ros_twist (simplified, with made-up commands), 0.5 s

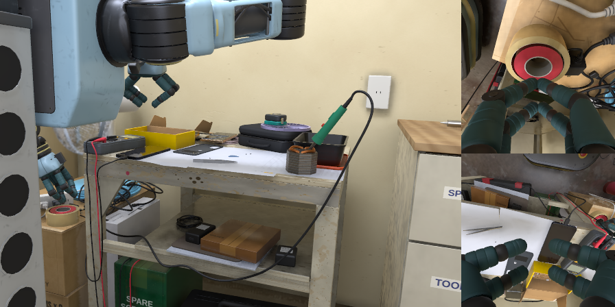R 337 -77 756, 20 4 -98, -16 99 0, 22, tips 19 -19 109, 19 19 109, -19 19 109, -19 -20 109. L 421 234 476, 21 -42 -88, 89 45 0, 0, tips 18 5 131, 19 -7 130, -19 -6 130, -19 7 130. Base. Camera -526 -528 841, 94 27 -19, 28 -96 3

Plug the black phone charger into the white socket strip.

right_twist: {linear: {x: 0.000, y: 0.000, z: 0.000}, angular: {x: 0.00, y: 0.00, z: 0.00}}
right_gripper: {position: 0.022}
right_thumb: {thumb_x: 0.000, thumb_y: 0.000, thumb_z: 0.000}
right_index: {index_x: 0.000, index_y: 0.000, index_z: 0.000}
right_middle: {middle_x: 0.000, middle_y: 0.000, middle_z: 0.000}
right_ring: {ring_x: 0.000, ring_y: 0.000, ring_z: 0.000}
left_twist: {linear: {x: -0.004, y: -0.002, z: -0.056}, angular: {x: 0.00, y: 0.00, z: 0.00}}
left_gripper: {position: 0.000}
left_thumb: {thumb_x: 0.000, thumb_y: 0.000, thumb_z: 0.000}
left_index: {index_x: 0.000, index_y: -0.002, index_z: 0.001}
left_middle: {middle_x: 0.000, middle_y: 0.000, middle_z: 0.000}
left_ring: {ring_x: 0.000, ring_y: 0.000, ring_z: 0.000}
cmd_vel: {linear: {x: 0.000, y: 0.000}, angular: {z: 0.000}}
